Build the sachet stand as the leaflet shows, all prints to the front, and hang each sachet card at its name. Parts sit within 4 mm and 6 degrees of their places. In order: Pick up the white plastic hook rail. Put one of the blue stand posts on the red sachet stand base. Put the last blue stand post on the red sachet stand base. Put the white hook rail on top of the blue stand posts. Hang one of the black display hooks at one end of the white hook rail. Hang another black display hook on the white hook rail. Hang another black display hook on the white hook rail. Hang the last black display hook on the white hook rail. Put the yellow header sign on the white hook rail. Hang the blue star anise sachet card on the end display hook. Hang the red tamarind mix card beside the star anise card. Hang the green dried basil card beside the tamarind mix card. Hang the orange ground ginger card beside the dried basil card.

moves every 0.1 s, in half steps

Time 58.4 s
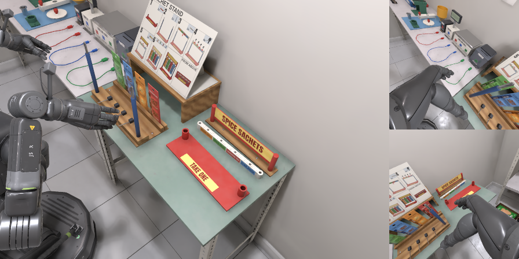C549 R431664411505567574597514481096t515488623i521606624m504606625r487607622l472604602e401680321 L353684508575566501526471408096t515512623i521394624m504394625r487393622l472396602e260677518

R497498501 L497498501
B499497499
B497490496
B495481492
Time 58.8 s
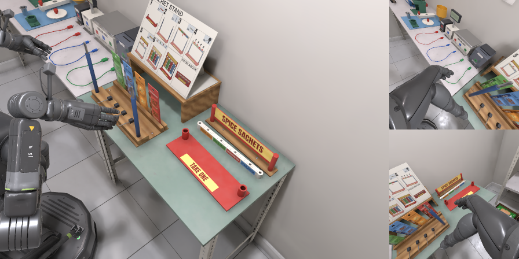C549 R432664409506568573597513480096t515488623i521606624m504606625r487607622l472604602e402680320 L355684507576566500525471408096t515512623i521394624m504394625r487393622l472396602e262676517

B492471487
L507498494 B489461483
B487453480
B485446478
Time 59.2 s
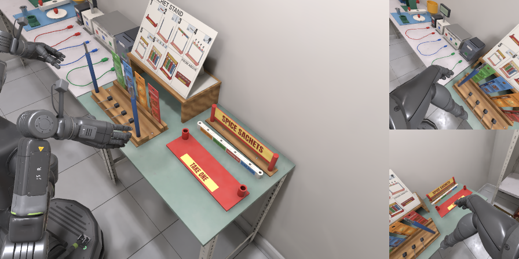C549 R446664391510567573596514475096t515488623i521606624m504606625r487607622l472604602e410680305 L374684493575566496520471406096t515512623i521394624m504394625r487393622l472396602e279676509

B483440475
B482437473
B481435472
B480434472
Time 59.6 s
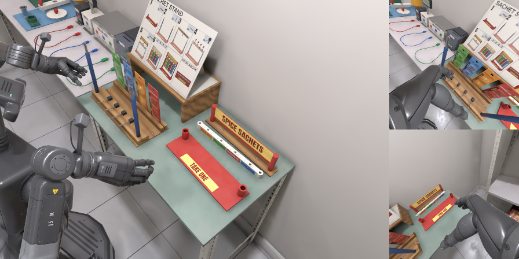C549 R466664362515567572594514467096t515488623i521606624m504606625r487607622l472604602e422680280 L402684469575566490513471405096t515512623i521394624m504394625r487393622l472396602e307676493

B480434472
B482437473
B483441474
B485446477
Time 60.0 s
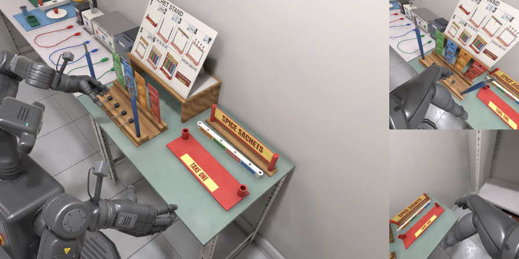C549 R482664331521567571591514460096t515488623i521606624m504606625r487607622l472604602e432680253 L427684443574566485506472404096t515512623i521394624m504394625r487393622l472396602e335676474

B486452480
B489459483
B491469486
B494479491
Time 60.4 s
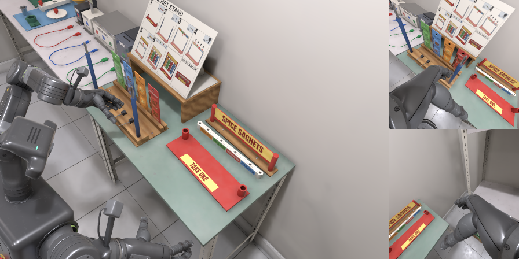C549 R491664312524567570589514456096t515488623i521606624m504606625r487607622l472604602e438680235 L441684426573566481501472404096t515512623i521394624m504394625r487393622l472396602e352677461

B497489495
B502493498
B510489496
B520477492
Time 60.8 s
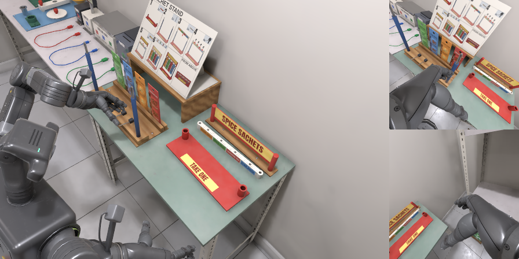C549 R492663310525567570589513455096t515488623i521606624m504606625r487607622l472604602e441680231 L443684425573565480500471404096t515512623i521394624m504394625r487393622l472396602e357677458

B530466488
B536458486
B538456485
B535459486
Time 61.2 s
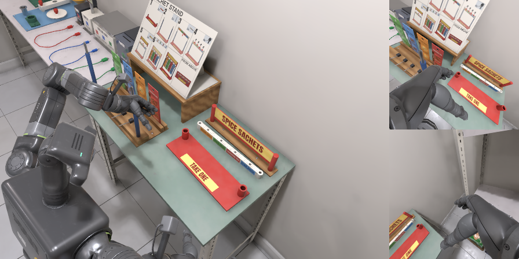C549 R515665306527568569587514452096t515488623i521606624m504606625r487607622l472604602e458680229 L470685422572566478497471404096t515512623i521394624m504394625r487393622l472396602e384677459

B529466488
B519477492
B508490497
hold
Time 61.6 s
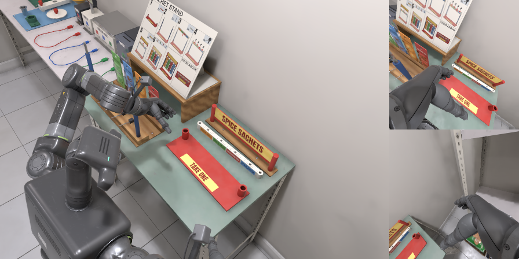C549 R529665302529567568585514450096t515488623i521606624m504606625r487607622l472604602e469680227 L487685419571566476494471404096t515512623i521394624m504394625r487393622l472396602e400677458

hold
hold
hold
hold
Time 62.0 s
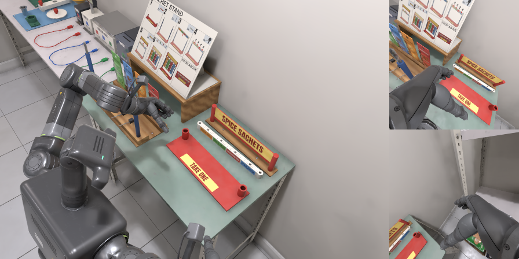C549 R527664302529567568585514450096t515488623i521606624m504606625r487607622l472604602e469680227 L485684419571566476494471404096t515512623i521394624m504394625r487393622l472396602e400676458

hold
hold
hold
E506499
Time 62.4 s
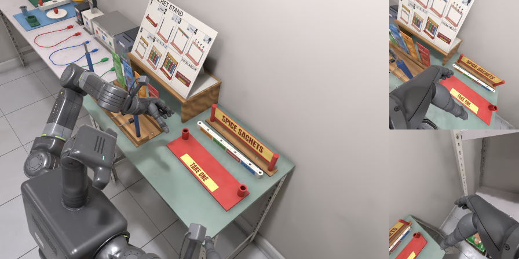C549 R527664302529567568585514450096t515488623i521606624m504606625r487607622l472604602e469680227 L485684419571566476494471404096t515512623i521394624m504394625r487393622l472396602e400676458

E528495
E560489
E595483
E622478
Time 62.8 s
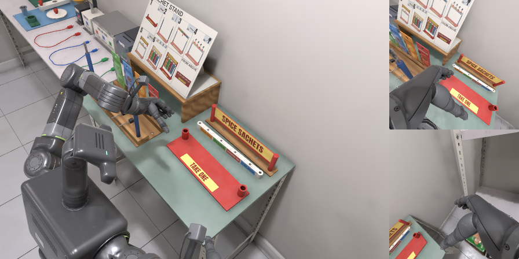C549 R527664302529567568585514450096t515488623i521606624m504606625r487607622l472604602e469680227 L485684419571566476494471404096t515512623i521394624m504394625r487393622l472396602e400676458

E635475
E632476
E613479
E579486
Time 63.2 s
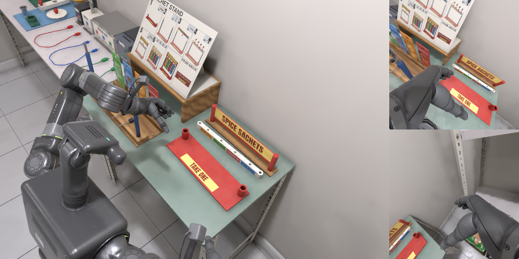C549 R527664302529567568585514450096t515488623i521606624m504606625r487607622l472604602e469680227 L485684419571566476494471404096t515512623i521394624m504394625r487393622l472396602e400676458

hold
hold
hold
hold
hold
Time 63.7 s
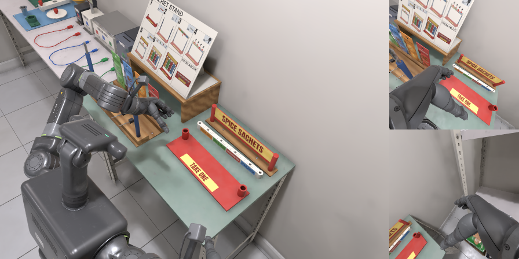C549 R527664302529567568585514450096t515488623i521606624m504606625r487607622l472604602e469680227 L485684419571566476494471404096t515512623i521394624m504394625r487393622l472396602e400676458

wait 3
Li501500500r500508501l500501501
Li502500500m501500500r500538496l502520507
Lm502500500r502563471l505552498
Li502500500r502553450l507562471
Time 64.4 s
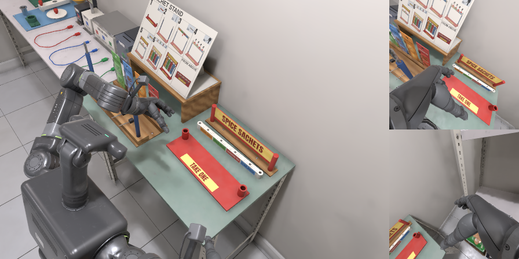C549 R527664302529567568585514450096t515488623i521606624m504606625r487607622l472604602e469680227 L485684419571566476494471404096t515512623i523395624m505394625r488447606l475435607e400676458

Lr502526452l505541452
Lr501505473l502514462
Ll500500483
hold
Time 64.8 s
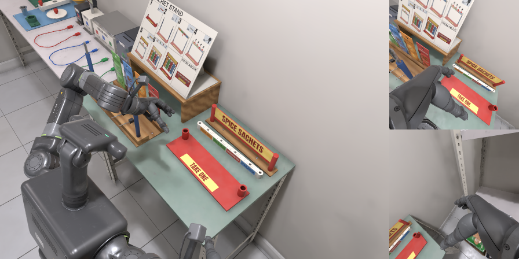C549 R527664302529567568585514450096t515488623i521606624m504606625r487607622l472604602e469680227 L485684419571566476494471404096t515512623i524395624m506394625r490460568l478462562e400676458

Lr500499499l500499498
Ri501500500r500492501l500499501 Lr500499499l501499499
Ri502500500m501500500r500462496l502480507 Ll501499499
Rm502500500r502437471l505448498
Ri502500500m502500500r502447450l507438471
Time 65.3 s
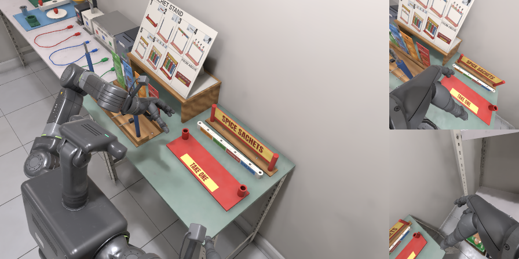C549 R527664302529567568585514450096t515488623i523605624m505606625r488552606l475565607e469680227 L485684419571566476494471404096t515512623i524395624m506394625r490460566l479461560e400676458

Rr502474452l505459452
Rr501496473l502486462
Rl500500483
hold
